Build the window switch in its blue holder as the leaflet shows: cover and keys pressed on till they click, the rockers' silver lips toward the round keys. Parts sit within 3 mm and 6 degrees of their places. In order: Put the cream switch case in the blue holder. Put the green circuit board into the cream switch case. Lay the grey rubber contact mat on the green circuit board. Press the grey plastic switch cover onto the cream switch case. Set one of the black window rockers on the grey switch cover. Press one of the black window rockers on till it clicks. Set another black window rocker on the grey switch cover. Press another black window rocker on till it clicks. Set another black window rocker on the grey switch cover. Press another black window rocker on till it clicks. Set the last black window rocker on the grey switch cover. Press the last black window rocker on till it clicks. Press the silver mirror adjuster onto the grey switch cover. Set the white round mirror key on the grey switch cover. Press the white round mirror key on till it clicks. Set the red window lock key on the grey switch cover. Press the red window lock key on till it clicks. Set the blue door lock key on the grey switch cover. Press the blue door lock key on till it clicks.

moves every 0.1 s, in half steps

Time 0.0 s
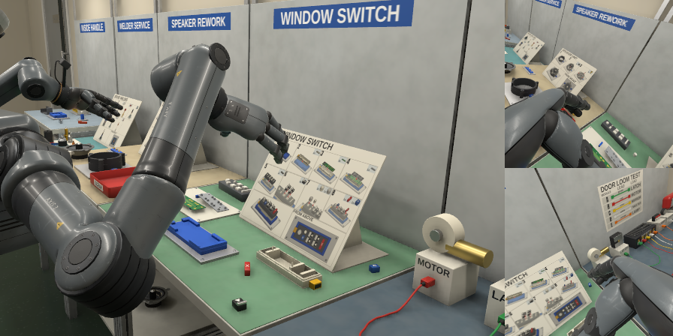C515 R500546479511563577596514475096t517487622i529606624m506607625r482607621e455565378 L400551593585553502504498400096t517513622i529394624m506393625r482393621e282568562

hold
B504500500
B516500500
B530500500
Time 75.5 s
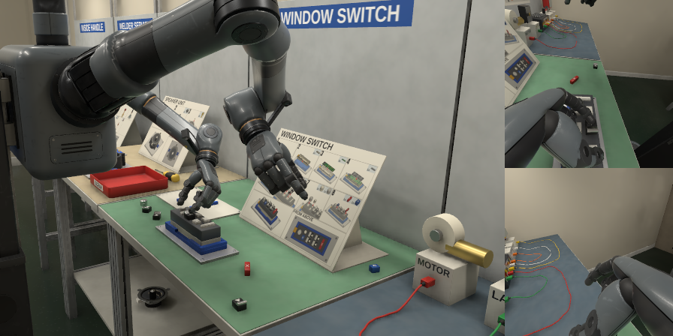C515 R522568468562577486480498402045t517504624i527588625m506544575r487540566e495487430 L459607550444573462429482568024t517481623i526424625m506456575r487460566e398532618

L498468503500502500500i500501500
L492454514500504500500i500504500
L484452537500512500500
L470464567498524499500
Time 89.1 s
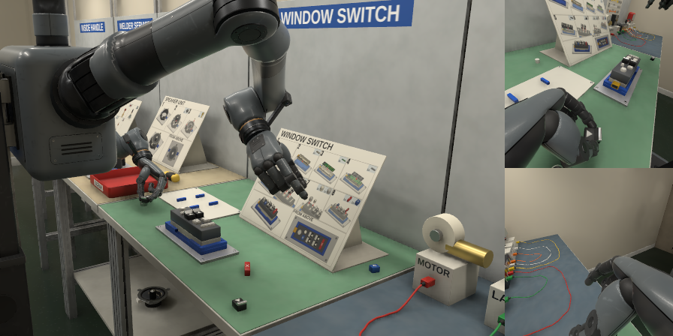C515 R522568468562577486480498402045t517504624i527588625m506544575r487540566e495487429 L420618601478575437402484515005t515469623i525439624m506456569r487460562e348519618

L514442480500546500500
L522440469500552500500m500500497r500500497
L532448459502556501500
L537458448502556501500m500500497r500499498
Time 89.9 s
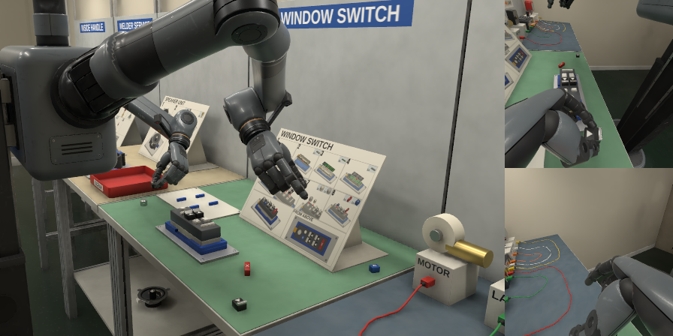C515 R522568468562577486480498402045t517504624i527588625m506544575r487540566e495487429 L434602581440575473443484581005t515469623i525439624m506456564r487458557e372522623

L546496435501554498500e608520495
L544498433501554498500e612516486
L544498433500554500500
L543498432500554500500
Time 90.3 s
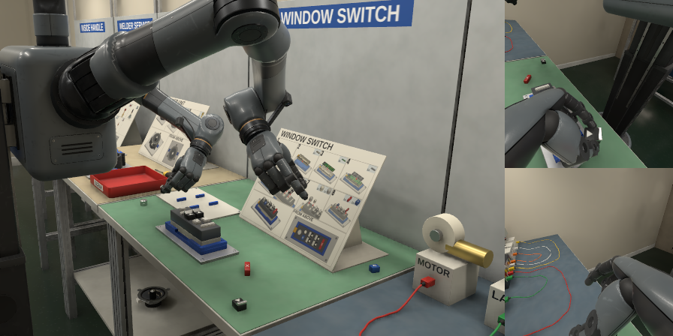C515 R522568468562577486480498402045t517504624i527588625m506544575r487540566e495487429 L444601567435576499480485597006t515469623i525439624m506455563r487458557e396526620

L543498432501554498500
L543500432501554498500
L543500432500554500500
L542500434500554500500
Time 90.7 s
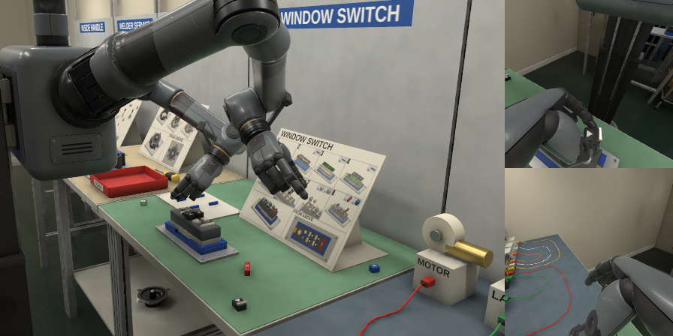C515 R522568468562577486480498402045t517504624i527588625m506544575r487540566e495487429 L453601553440576525521485597006t515469623i525439624m506455563r487458557e420530607

L542500434500554497500
L539502434498552499500t506483495r500499499
L535502439500550500500
L532504444500544500500
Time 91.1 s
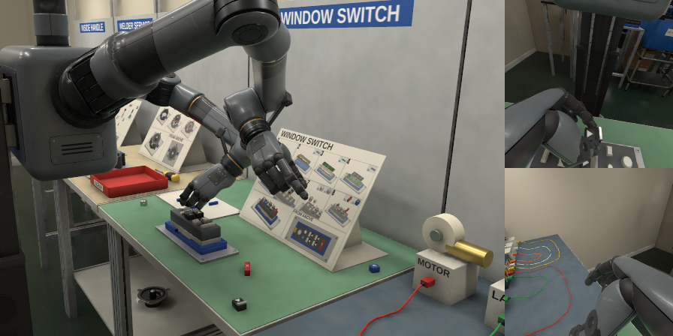C515 R522568468562577486480498402045t517504624i527588625m506544575r487540566e495487429 L461602541452577543553486584006t516469623i525439624m506455563r486457556e437531588

L526508452501532498500
L520510465500520497500
L511508481498510499500
hold
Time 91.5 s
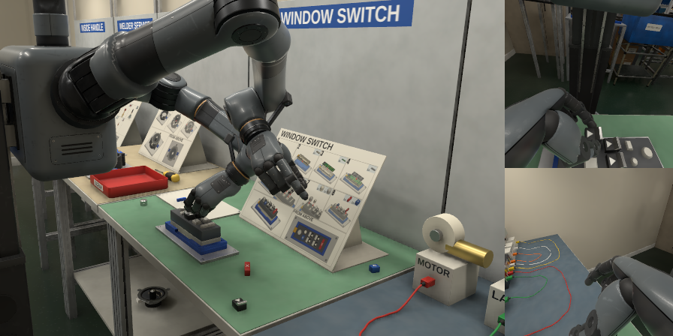C515 R522568468562577486480498402045t517504624i527588625m506544575r487540566e495487429 L466604533461577550567486573006t517469623i525439624m506455563r486457556e443533576

hold
hold
L503516502502496504500
L508530503504494508500
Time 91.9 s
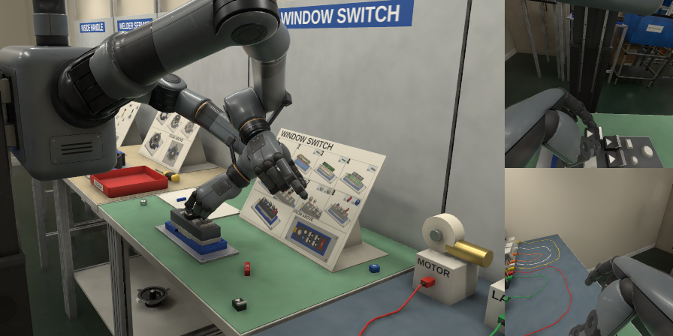C515 R522568468562577486480498402045t517504624i527588625m506544575r487540566e495487429 L466606533459576551566486574006t517469623i525439624m506455563r486457556e443534575

L504528501
L503516500
L500510500
L500508500
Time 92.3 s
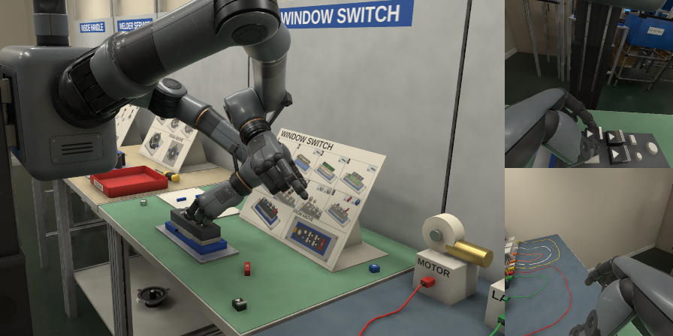C515 R522568468562577486480498402045t517504624i527588625m506544575r487540566e495487429 L466610533457575551565487575006t517469623i525439624m506455563r486457556e443537572

hold
Lt502483495
hold
hold
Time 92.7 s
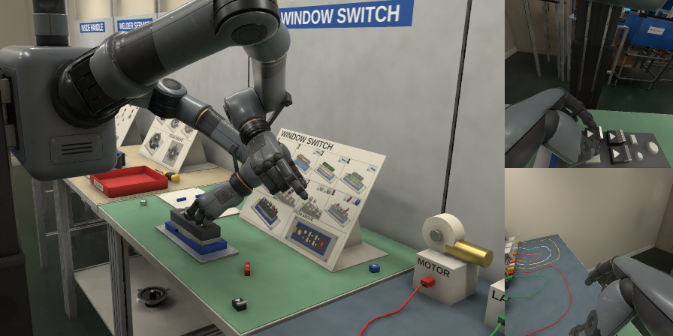C515 R522568468562577486480498402045t517504624i527588625m506544575r487540566e495487429 L467610533457575551565487574006t518470623i525439624m506455563r486457556e443537571

L500500500
hold
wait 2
L500500500
hold
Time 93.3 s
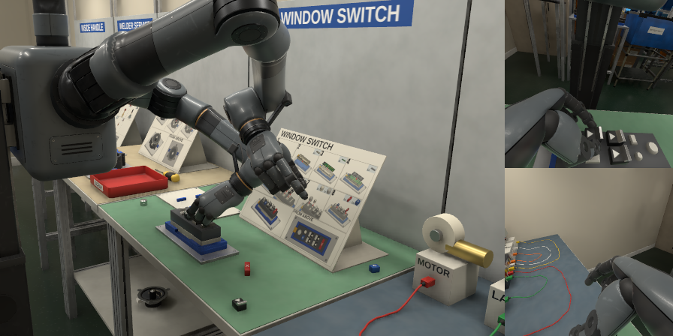C515 R522568468562577486480498402045t517504624i527588625m506544575r487540566e495487429 L467610533457575551565487574006t517469623i525439624m506455563r486457556e443537572

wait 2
Lt501488497i499512496
Lt501497499i500504499
Lt500501500i500499500
Lt500501500i500499500
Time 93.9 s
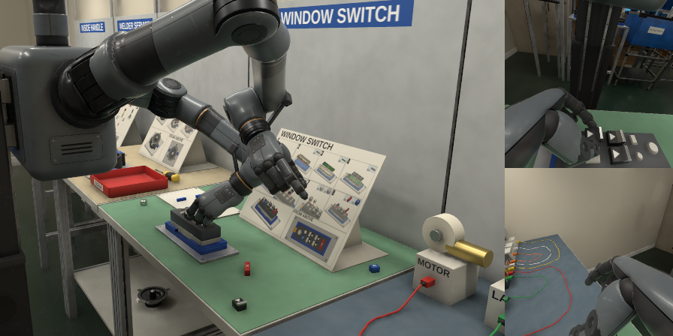C515 R522568468562577486480498402045t517504624i527588625m506544575r487540566e495487429 L467609533457575551565487574007t517470623i525438625m506455563r486457556e443537572

Lt500502500i500498500
Lt500503500i500498500
Lt500504500i500497500
Lt500504500
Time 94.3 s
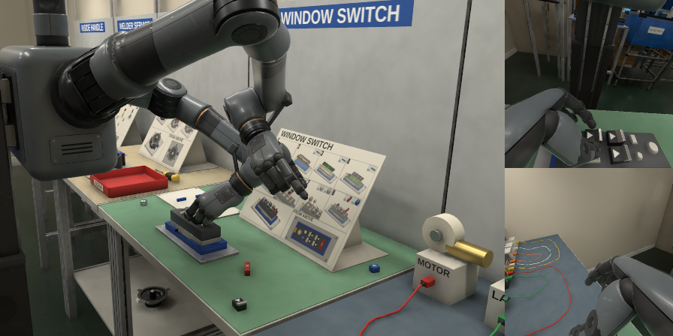C515 R522568468562577486480498402045t517504624i527588625m506544575r487540566e495487429 L467610533457575551565487574012t517473623i525435625m506455563r486457556e443537572

Lt500502500m500500501r500500501
Li500499500m500501505r500501505
Li500499500m500502507
L499498502m500502508r500501505
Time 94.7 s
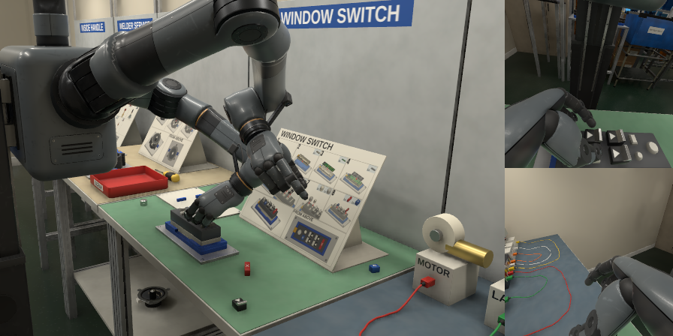C515 R522568468562577486480498402045t517504624i527588625m506544575r487540566e495487429 L467610533457575551565487574014t517475623i525433625m506456566r487458559e443537572

L499494502i500499500m500500506r500501505
L499486502m500499504r500501505
L503482502m500499503r500501504
L520486509498500503500
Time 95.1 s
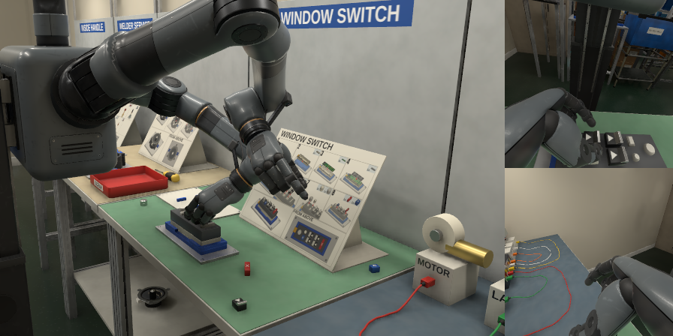C515 R522568468562577486480498402045t517504624i527588625m506544575r487540566e495487429 L467607534458575551566487574015t517475623i525432625m506456574r487459566e443536573

L533496516497500505500
L524508512
L508516503
L500516500
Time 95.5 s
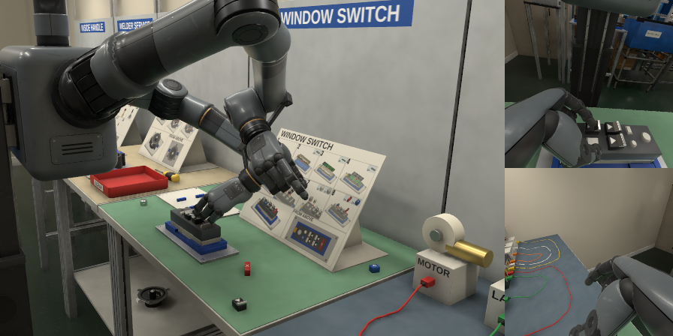C515 R522568468562577486480498402045t517504624i527588625m506544575r487540566e495487429 L471608536456575550566490575015t517475623i525432625m506456575r487459566e444538568

L497514500
L499512502
hold
Li500497501
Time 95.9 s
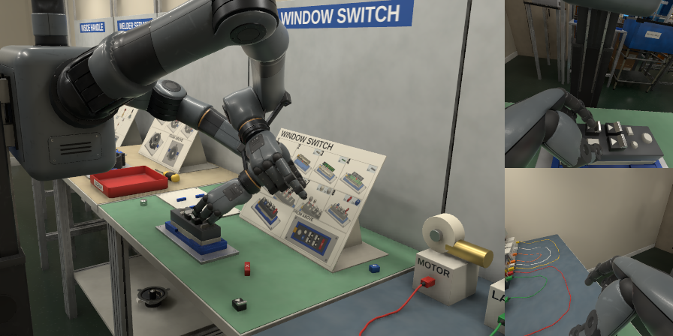C515 R522568468562577486480498402045t517504624i527588625m506544575r487540566e495487429 L471608535455574550566490575014t517475623i525434624m506456575r487459566e444538567

Li500496501
Rt500503500i500496500 L500510503
Rt500508500i499491500 L500502503
Rt500511500i499488500 L500494503i500496501
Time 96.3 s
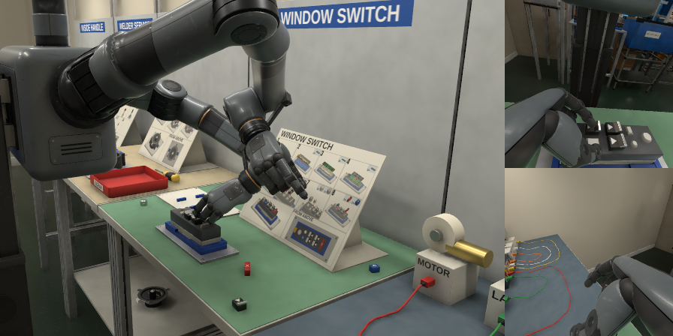C515 R522568468562577486480498402037t517509624i527582625m506544575r487540566e495487429 L471608536456575550566490574015t517475623i525432625m506456575r487459566e444538568

Rt500510500i499490500 L499486502i500496501
Rt500508500i500495500 L499474502i500499500
Rt500498500i500498500 L497456505i500501500
Rt500504500i499492499m500500498r500500499 L493442517i500502500
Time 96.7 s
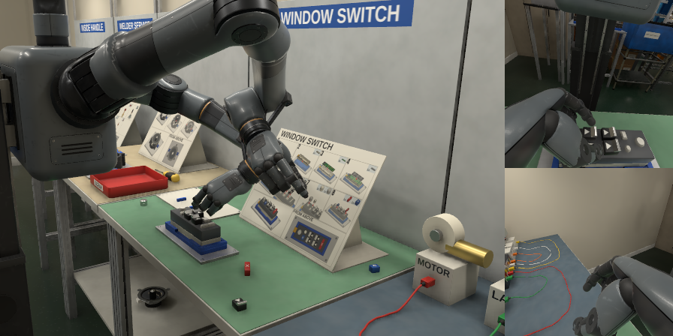C515 R522568468562577486480498402027t517515624i526575625m506544575r487540566e495487429 L471601537456575550566489574016t517475623i526430625m506456575r487459566e444534571

Rt500501500i500499500m500501500r500500501 L481442548
Rt500504500i500497500m500500499r500499500 L471450580e476442576
Ri500503501m500500501r500500501 L465466602e466442579
Ri500502500 L460480613500498503500e458442573
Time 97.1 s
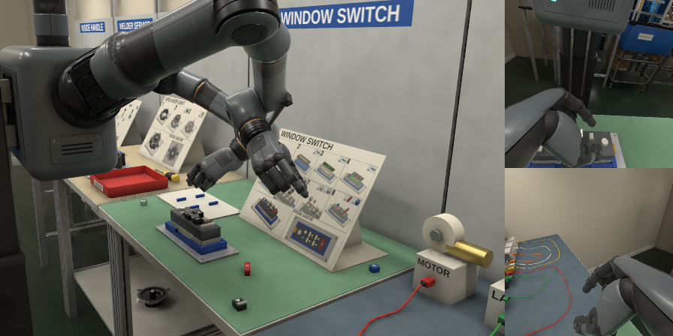C515 R522568468562577486480498402023t517519624i526572625m506544574r487540567e495487429 L465592555457575550566489574015t517475623i525432625m506456575r487459566e439523587

L458490615e454456565
L458494615
L458500615
L460502616
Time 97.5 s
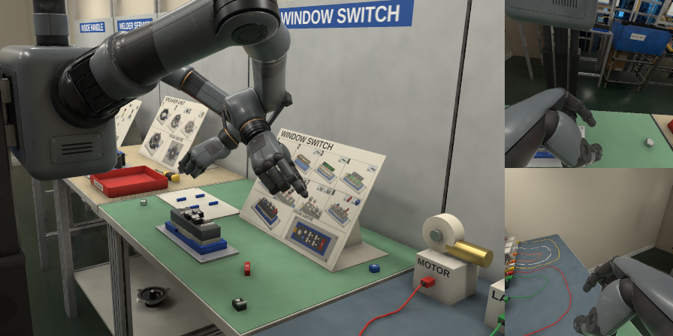C515 R522568468562577486480498402023t517519624i526574625m506544575r487540567e495487429 L457591577456575550566489575015t517475623i525432625m506456575r487459566e428515601

L458500615
L459500611
L464500600
L469500586499500502500
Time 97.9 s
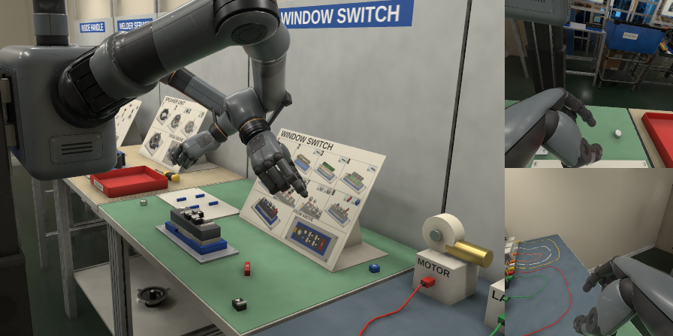C515 R522568468562577486480498402023t517519624i526574625m506544575r487540567e495487429 L449591601456575550566489575015t517475623i525432625m506456575r487459566e417512610

L476498569
L482498553
L489500529
L497500508
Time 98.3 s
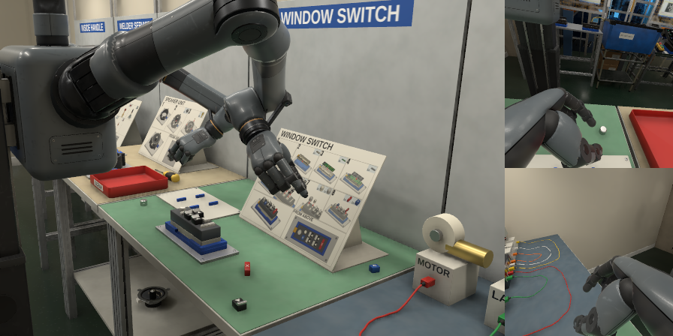C515 R522568468562577486480498402023t517519624i526574625m506544575r487540567e495487429 L444591613456575549566490575015t517475623i525432625m506456575r487459566e412511613

hold
hold
hold
hold
hold
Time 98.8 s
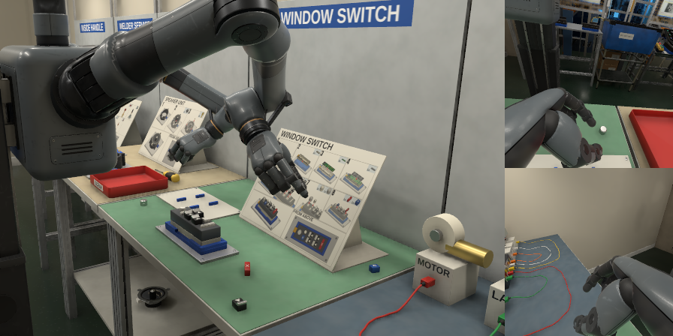C515 R522568468562577486480498402023t517519624i526574625m506544575r487540567e495487429 L445591613456575550566490574015t517475623i525432625m506456575r487459566e412511613

R500502503
R501504506504502498500
R501506508507506497500e505510503
R501510513507508497500e509516504
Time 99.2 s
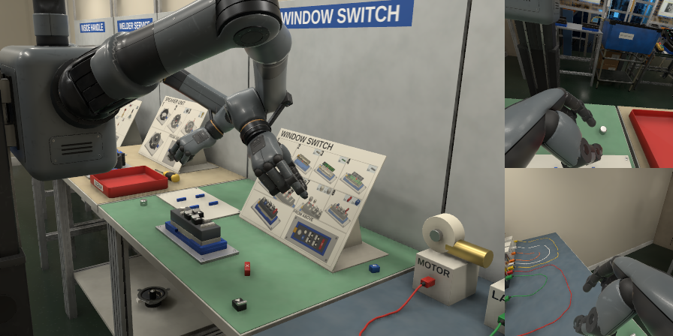C515 R522569470563577487477502403023t517519624i526574625m506544575r487540567e496488430 L445591613456575550566489574015t517475623i525432625m506456575r487459566e412511613

R500514517510510497500e513520509
R499516522511512495500e515522510
R500520524512514496500e516526509
R499524526515516496500e516532509
